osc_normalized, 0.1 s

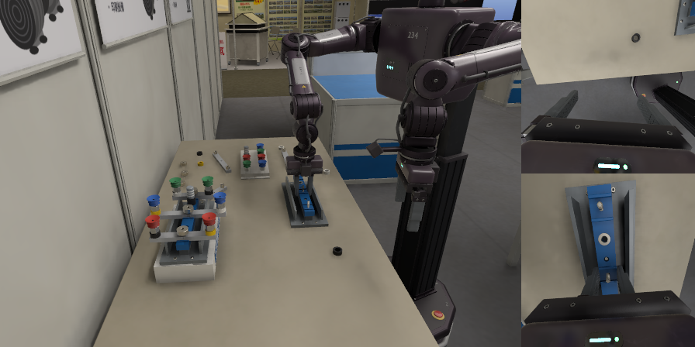R 461 -17 46, 0 0 -100, -93 36 0, 30. L 436 383 190, 0 0 -100, -52 -86 0, 110. Base. Camera 991 869 609, -36 -83 -44, -91 40 -2

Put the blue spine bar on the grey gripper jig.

[0.000, 0.000, 0.000, 0.000, 0.000, 0.000, 0.26, 0.000, 0.000, 0.000, 0.000, 0.000, 0.000, -1.00, 0.000, 0.000, 0.000]
